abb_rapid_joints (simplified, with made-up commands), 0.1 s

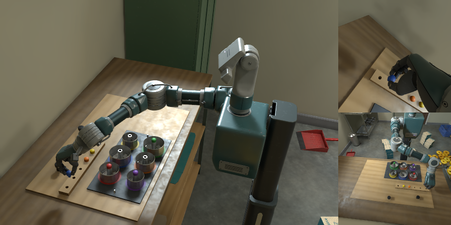R joints 86 -2 -94 65 -128 71 -107, 648 173 98, 0 0 -100, 100 3 0, 12, tips 16 31 124, 23 59 125, 6 58 125, -10 40 63, -21 39 56. Torso joints 696. Base. Camera 20 1081 1135, 21 -79 -58, -96 -28 4
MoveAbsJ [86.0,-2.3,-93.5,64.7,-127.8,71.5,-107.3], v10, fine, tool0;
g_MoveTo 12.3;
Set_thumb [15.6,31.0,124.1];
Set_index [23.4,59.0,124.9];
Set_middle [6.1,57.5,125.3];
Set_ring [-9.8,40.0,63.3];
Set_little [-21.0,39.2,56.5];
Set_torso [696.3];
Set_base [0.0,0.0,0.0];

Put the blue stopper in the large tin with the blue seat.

MoveAbsJ [88.2,5.8,-93.0,77.5,-126.9,75.2,-104.4], v600, fine, tool0;
g_MoveTo 0.0;
Set_thumb [17.1,54.5,115.6];
Set_index [21.4,47.5,120.5];
Set_middle [5.2,45.1,119.3];
Set_ring [-9.8,40.0,61.3];
Set_little [-20.0,40.2,54.5];
Set_base [-0.1,0.0,0.0];
